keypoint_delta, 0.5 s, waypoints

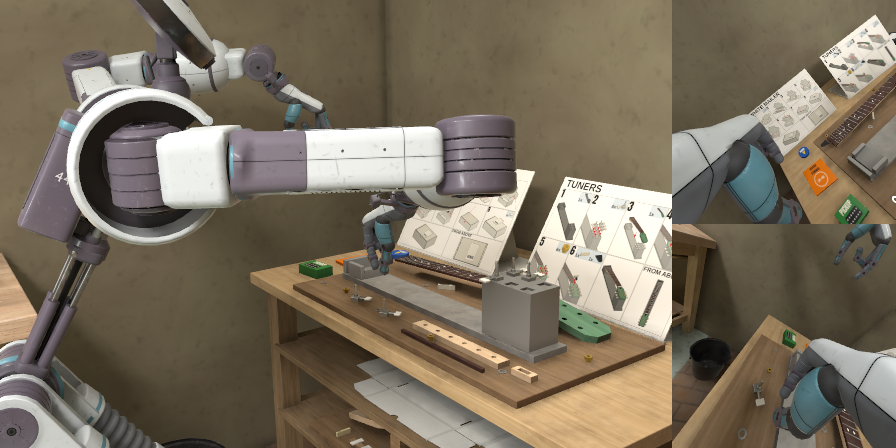R 84 453 1527, -2 100 5, -44 -5 90, 5, tips 21 40 153, 24 77 155, 9 54 92. L -82 214 1879, 0 100 0, -94 0 -35, 42, tips 21 -15 153, 21 -100 155, 9 -54 93. Base. Camera 566, -1 23 97, 100 4 0

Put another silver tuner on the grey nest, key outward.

R461526540502501501483499498i500500500m500500499 L500500501496500497504501500t500500500i500500500m500500500 B500500500
